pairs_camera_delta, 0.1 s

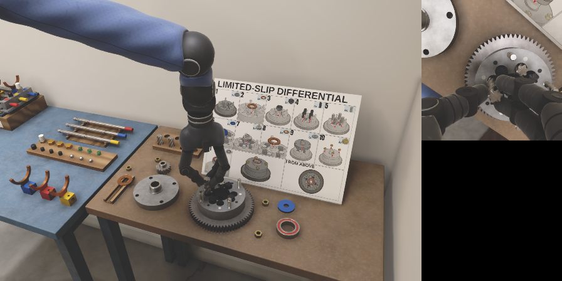R -14 100 935, 6 82 58, 97 -17 15, 7, tips 0 -15 176, 15 14 178, -15 14 178. Base. Camera 1524, -6 -82 -57

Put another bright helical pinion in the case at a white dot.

position x=-1 y=+3 z=+3 rotation rx=+0.4 ry=+1.3 rz=-2.0 grip=-7 thumb thumb_x=+0 thumb_y=+9 thumb_z=-4 index index_x=+0 index_y=-7 index_z=-3 middle middle_x=+0 middle_y=-8 middle_z=-3 | base forward=+0 left=+0 turn_left=+0.0
